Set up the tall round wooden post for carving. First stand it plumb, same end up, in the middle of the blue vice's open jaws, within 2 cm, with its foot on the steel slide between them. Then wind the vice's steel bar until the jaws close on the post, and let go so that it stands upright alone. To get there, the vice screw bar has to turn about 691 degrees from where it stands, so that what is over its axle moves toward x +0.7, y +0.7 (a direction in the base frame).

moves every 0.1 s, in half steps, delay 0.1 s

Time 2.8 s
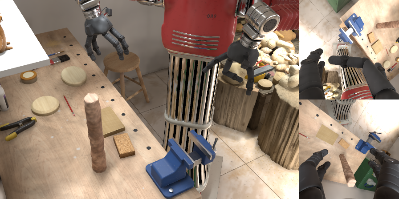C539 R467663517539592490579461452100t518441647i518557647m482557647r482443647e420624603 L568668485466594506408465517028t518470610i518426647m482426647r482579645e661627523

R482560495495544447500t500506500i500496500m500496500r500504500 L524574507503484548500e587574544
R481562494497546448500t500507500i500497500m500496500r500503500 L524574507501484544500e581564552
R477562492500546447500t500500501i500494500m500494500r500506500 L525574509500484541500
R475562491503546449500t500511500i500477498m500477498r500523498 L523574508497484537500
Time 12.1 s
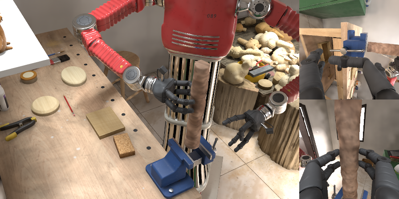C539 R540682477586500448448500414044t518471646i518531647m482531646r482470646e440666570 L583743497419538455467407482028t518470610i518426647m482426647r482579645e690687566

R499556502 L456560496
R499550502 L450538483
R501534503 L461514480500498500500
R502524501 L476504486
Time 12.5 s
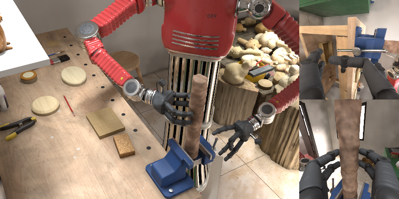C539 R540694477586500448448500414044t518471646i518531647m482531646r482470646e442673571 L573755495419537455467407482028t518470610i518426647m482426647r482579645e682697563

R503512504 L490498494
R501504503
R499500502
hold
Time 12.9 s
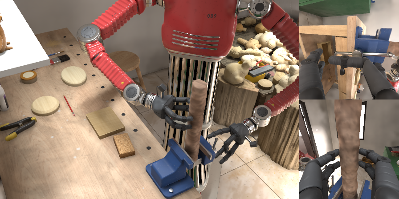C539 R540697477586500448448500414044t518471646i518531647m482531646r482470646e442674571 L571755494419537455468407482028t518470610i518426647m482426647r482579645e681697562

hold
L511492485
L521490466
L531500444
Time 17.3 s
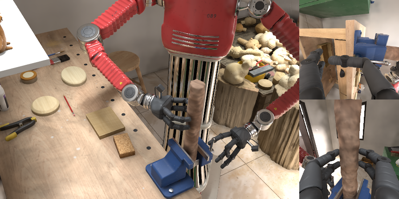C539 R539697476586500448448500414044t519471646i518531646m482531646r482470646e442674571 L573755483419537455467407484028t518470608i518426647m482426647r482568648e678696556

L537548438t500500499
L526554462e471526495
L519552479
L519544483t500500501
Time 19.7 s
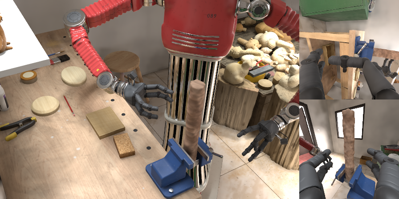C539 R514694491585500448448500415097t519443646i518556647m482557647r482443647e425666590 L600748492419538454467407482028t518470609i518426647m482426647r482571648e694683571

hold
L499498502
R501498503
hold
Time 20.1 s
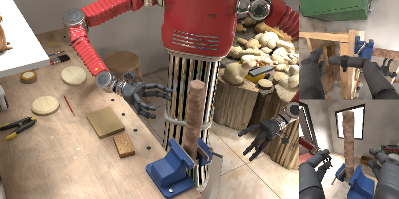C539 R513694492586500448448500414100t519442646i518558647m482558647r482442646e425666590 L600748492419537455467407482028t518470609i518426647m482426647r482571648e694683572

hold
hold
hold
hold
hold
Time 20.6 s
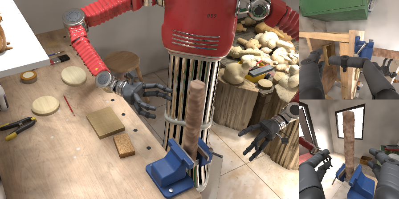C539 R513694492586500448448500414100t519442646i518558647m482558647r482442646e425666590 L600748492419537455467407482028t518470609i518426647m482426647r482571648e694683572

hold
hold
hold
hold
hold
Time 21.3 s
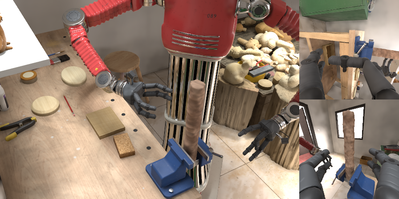C539 R513694492586500448448500414100t519442646i518558647m482558647r482442646e425666590 L600748492419537455467407482028t518470609i518426647m482426647r482571648e694683572

done
